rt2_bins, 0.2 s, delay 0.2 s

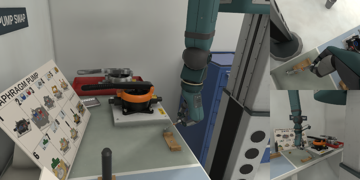R 270 225 126, 31 -51 -80, -41 69 -60, 0, tips 16 41 122, 17 54 124, 6 45 63. Base. Camera 455 801 478, -3 -92 -39, -100 2 4

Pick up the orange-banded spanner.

0 128 128 128 128 128 107 254 128 128 128 128 128 128 128 128 128 128 128 128
